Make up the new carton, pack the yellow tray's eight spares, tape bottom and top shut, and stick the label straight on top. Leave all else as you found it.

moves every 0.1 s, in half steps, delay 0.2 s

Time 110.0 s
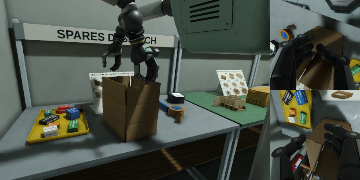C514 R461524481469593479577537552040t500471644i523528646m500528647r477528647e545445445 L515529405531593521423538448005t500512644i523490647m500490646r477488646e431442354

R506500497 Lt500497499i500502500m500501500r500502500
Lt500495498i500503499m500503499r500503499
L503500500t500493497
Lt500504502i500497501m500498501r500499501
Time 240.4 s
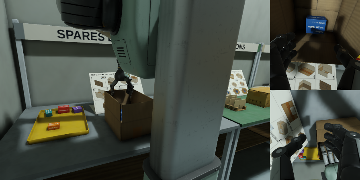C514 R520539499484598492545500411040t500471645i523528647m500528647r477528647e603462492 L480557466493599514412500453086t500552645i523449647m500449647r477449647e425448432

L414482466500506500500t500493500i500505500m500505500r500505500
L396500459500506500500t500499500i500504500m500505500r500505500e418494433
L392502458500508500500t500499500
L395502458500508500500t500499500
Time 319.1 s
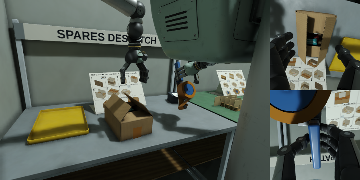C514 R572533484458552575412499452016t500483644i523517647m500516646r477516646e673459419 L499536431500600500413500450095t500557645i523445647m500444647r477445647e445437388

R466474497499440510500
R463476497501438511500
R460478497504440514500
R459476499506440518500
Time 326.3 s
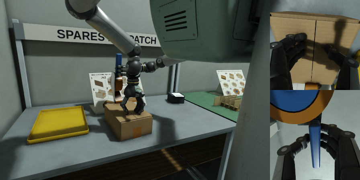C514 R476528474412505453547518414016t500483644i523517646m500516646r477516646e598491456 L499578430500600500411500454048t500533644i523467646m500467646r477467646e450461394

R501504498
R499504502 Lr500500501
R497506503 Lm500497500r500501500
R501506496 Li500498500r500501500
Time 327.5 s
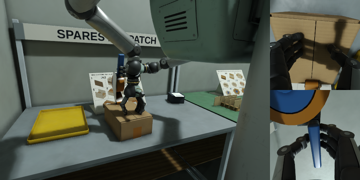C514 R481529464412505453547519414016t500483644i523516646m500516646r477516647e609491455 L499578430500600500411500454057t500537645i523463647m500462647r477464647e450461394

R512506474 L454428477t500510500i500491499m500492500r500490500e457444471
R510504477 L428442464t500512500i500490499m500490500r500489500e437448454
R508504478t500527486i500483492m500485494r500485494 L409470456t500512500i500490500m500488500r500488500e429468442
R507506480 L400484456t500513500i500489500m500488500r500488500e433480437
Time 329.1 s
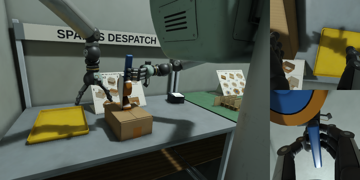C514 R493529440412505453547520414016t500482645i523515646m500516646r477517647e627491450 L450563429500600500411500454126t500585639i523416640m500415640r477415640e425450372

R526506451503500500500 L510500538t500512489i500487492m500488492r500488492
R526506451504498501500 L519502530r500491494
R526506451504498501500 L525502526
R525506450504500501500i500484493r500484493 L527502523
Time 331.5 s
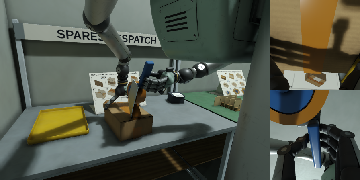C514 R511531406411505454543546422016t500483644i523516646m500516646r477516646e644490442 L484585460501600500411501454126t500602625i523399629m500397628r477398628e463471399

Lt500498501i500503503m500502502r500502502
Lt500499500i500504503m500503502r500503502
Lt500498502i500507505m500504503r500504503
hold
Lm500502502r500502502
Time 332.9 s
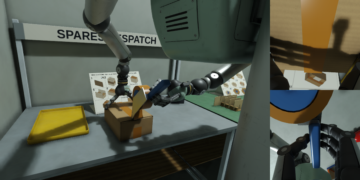C514 R521542387410505456529581449016t500483644i523517646m500516646r477516646e648496436 L484585460501600500412501453126t500601627i523399630m500399630r477399629e463471399

R510530477521500510500
R512530474519500508500 Li500505504m500500501
R512530474519500508500
R511530475519500511500
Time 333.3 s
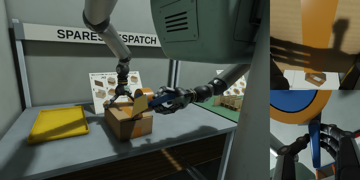C514 R524549382410504456523590462016t500483644i523517646m500516646r477516646e647499435 L484585460501600500412501453126t500601627i523399630m500399630r477399629e463471399

R509530474519500511500
R509530474519500508500
R511530475519500508500
R511530475519500508500
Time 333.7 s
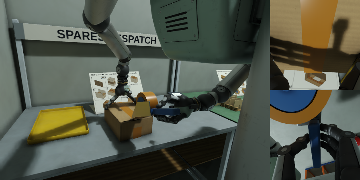C514 R527555377410503457515596475016t500483644i523517646m500516646r477516646e646503432 L484585459500600500412501453126t500601627i523399629m500398629r477399629e463471399

R508532478519500508500m500484493r500486495 Lt500498501i500507505m500502501
R507534482518500510500
R503534487518500510500
R505538488519500508500
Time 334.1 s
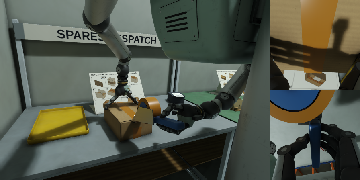C514 R529563372410503457509599488016t500483644i523518646m500516646r477515646e644508430 L484585460501600500412501453126t500601626i523399630m500398629r477399629e463471399

R505538488519500508500
R503536490518500507500
R502530491513500506500
R500526494509502505500
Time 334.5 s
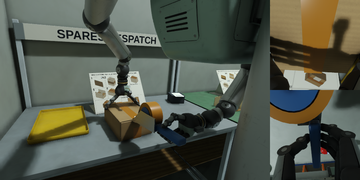C514 R531571370410502457502600500016t500483644i523517646m500517646r477516646e641512428 L484585460501600501412501453126t500601626i523400630m500399629r477399629e463471399

R498522496507500504500
R498516496507500504500
R498508499
R498502499504500501500
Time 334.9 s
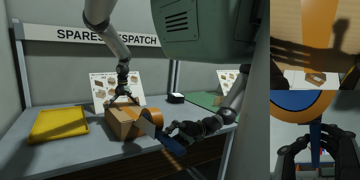C514 R531577369409502458499600506016t500483644i523518646m500517646r477515646e639515426 L484585460501600500412501453126t500601626i523400630m500399629r477399629e463471399

R498498499
hold
hold
R499498504507500498500
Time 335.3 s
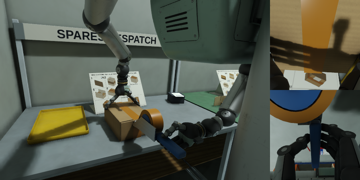C514 R531578369409502458499600507016t500483644i523518646m500517646r477515646e639516426 L484585460501600500412501453126t500601626i523400630m500399629r477399629e463471399

R501498508510500498500
R501498511513500498500
R499498510511498499500 Lt500497503m500501500
R498498509508500499500t500526487i500479492m500483493r500488495
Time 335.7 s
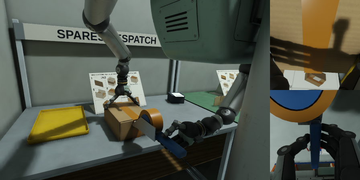C514 R531578370410506457501599511016t500483644i523519647m500517646r477515646e640514428 L484585460501600501412501453126t500601626i523400630m500399629r477399629e463471399

hold
Lt500496503i500505504m500498498r500502502
hold
hold
R495500506
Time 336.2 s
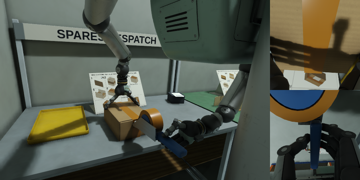C514 R532578371410508457502599513016t500483644i523519647m500517646r477514646e640513428 L484585460501600501412501453126t500601626i523400630m500400630r477399630e463471399

R495504506
R495512506
R495518506
R495520506
R496522507 Lm500497497
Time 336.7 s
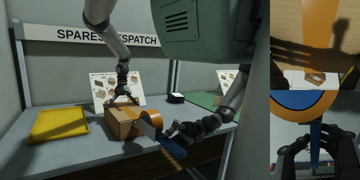C514 R532580371410508457502599513016t500483644i523519647m500517646r477514646e639514427 L484585460501600501412501453126t500601626i523400630m500400630r477399630e463471399

R495522506
R495524506
R495524506
R504516498
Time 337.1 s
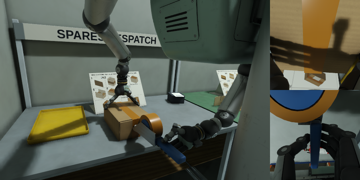C514 R531585371410507457502599513016t500483644i523519647m500517646r477514646e637517426 L484585460501600501412501453126t500601626i523400630m500400630r477399630e463471399

R531500476e511494496
R561484463500500500500 Lr500503502
R572474483496500499500
R569472515494500498500
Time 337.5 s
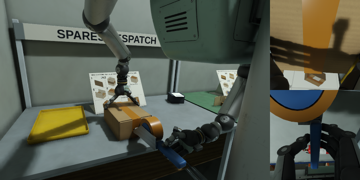C514 R536588368410508457502599513016t500483644i523519647m500517646r477515646e640516424 L483585460501600500412501453126t500601626i523400630m500400630r477399630e463471399

R567470529494500498500
R566470530494498498500
R565472529493498496500i500478491r500488496 Lt500495504i500504503
R557474525494500498500
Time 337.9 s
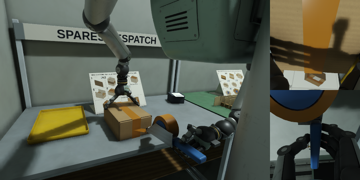C514 R552582372410508457505600508016t500483644i523519647m500517646r477515646e650505426 L484585460501600500412501453126t500602626i523400631m500400630r477400630e463471399

R532486512
hold
R497498497502500501500
hold
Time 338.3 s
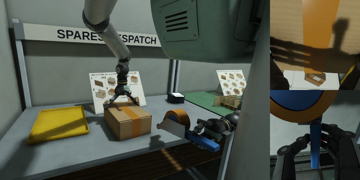C514 R561578376410508457507600503016t500483644i523519647m500517646r477515646e655499427 L484585460501600501412501453126t500601626i523400630m500400630r477400630e462471399

L507502495499512502500
L521500497499548502500
L535498499502580501500e526496512
L541498495502592501500e523502510
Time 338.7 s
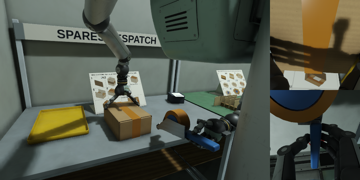C514 R561578376410508457507600503016t500483644i523519647m500517646r477515646e655499426 L484585460500600500408500460126t500602626i523400630m500400630r477400630e464470400

L539498491500594503500e520506504
L536498486500592503500e517500504
L535500477500594500500e510496506
L531500474500594500500i500504503m500501501r500500499e506490505
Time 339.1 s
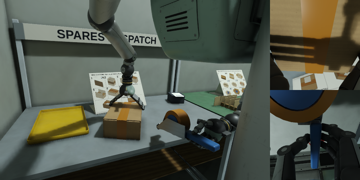C514 R561578376410508457507600503016t500483644i523519647m500517646r477515646e655499426 L493585459500600500404500527126t500601626i523400630m500400630r477401631e468470401

L527502468500594500500e500492503
L520502464500594500500e496488502
L515502461500594500500e491482498
L508502460500592500500e487486497
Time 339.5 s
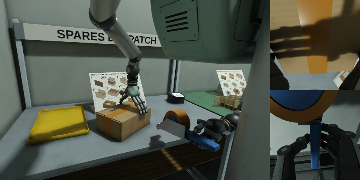C514 R561578376410508457507600503016t500483644i523519647m500517646r477515646e655499427 L499584454500600500443499582126t500602625i523400630m500401631r477403632e467466402

L501502456498592499500e483488496
L494502458498594499500e480488493
L488502458499592502500e475496489
L484502463499588502500e478498492
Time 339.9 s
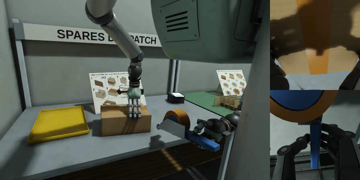C514 R561578376410508457507600503016t500483644i523519647m500517646r477515646e655499426 L501584446500600501509499600126t500602625i523400630m500401631r477403632e463463400

L482504469497580500500e478500489
L480504475497568500500e481504492
L478506476499560502500t500494505r500498499e481508492
L479506479499560502500e484504491
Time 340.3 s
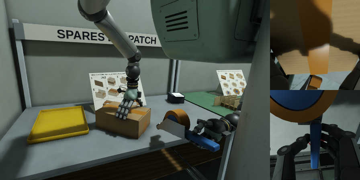C514 R561578376410508457507600503016t500483644i523519647m500517646r477515646e655499427 L497584439500600501565499576126t500602625i523400630m500401631r477403632e457462398

L480506480499554502500e482510490
L486506485499532502500t500493506i500503502e490512494
L494506492
hold
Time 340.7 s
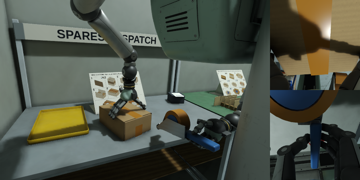C514 R561578376410508457507600503016t500483644i523519647m500517646r477515646e655499427 L494584436501600501589499545126t500602625i523400630m500401631r477401631e452463395

hold
R466462503498494499500
R433428508495486496500
R417416511495484496500t500526488i500477490r500489496
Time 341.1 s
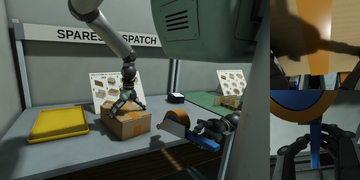C514 R561577376411508456508600502016t500483644i523519647m500517646r477515646e655498428 L494584436501600501590499544126t500602625i523400630m500401631r477401631e452463395

R419422512494484498500
R415440519493490496500
R417466523491494495500 Lt500492506i500502501
R451494508498498499500e466514521
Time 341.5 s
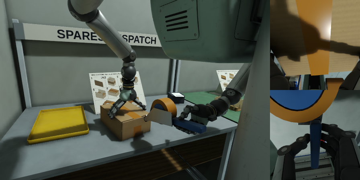C514 R543561379416508446511599498016t500483644i523519646m500517646r477515646e650493435 L494584436501600501590499544126t500602625i523400630m500401631r477401631e452463395

R494516489506500502500
R513530482512500508500
R512536484516500512500
R506538487516500512500
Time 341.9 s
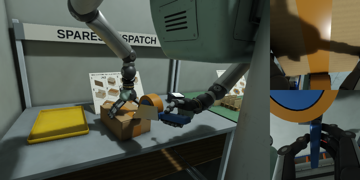C514 R535561380417508444512599497016t500483644i523519646m500517646r477515646e646497437 L494584436501600501590499544126t500602625i523400630m500401631r477401631e452463395

R505536488516500512500
R505536488516502512500
R503536490515502510500
R504536493513500509500
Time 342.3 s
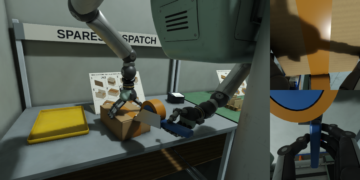C514 R537570378417508445504600508016t500483644i523519646m500517646r477515646e643502435 L494585436501600501590499544126t500602625i523400630m500401631r477401631e452463395

R501532496512500508500
R500520497509500505500 Lt500491507i500501500
hold
hold
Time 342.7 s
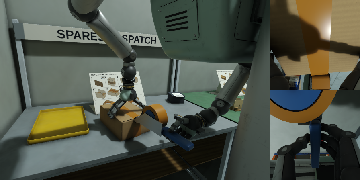C514 R538578376416507446498599516016t500483644i523518646m500517646r477515646e640507434 L494584436501600501590499544126t500602625i523400630m500401631r477401631e452463395

hold
R497498503502498501500
R496498507502496504500
R494498510502496504500
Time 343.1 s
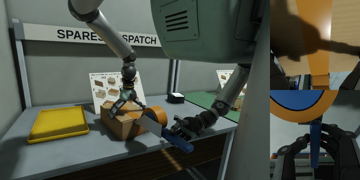C514 R538578376416507446498599516016t500483645i523519646m500517646r477515646e640507434 L494584436501600501590499544126t500602625i523400630m500401631r477401631e452463395

R492498509502496504500 Li500500499
R492498509
hold
hold
